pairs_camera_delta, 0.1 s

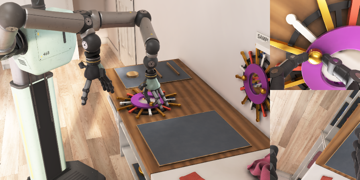R -165 21 1518, 4 90 43, 63 -36 69, 126, tips 0 -75 145, 23 74 147, 0 74 147, -23 74 147. L 90 65 1911, 4 90 43, -69 -28 67, 20, tips 0 20 144, 23 -95 136, 0 -18 146, -23 -95 136. Base. Camera 939, -4 -90 -43

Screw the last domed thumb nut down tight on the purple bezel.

R: position x=+0 y=+0 z=+0 rotation rx=+0.0 ry=+0.0 rz=-0.1 | L: position x=-1 y=+0 z=+0 rotation rx=+1.2 ry=+24.9 rz=+12.2 grip=-15 thumb thumb_x=+0 thumb_y=-26 thumb_z=-13 index index_x=+0 index_y=+7 index_z=+4 middle middle_x=+0 middle_y=+40 middle_z=-24 ring ring_x=+0 ring_y=+5 ring_z=+4
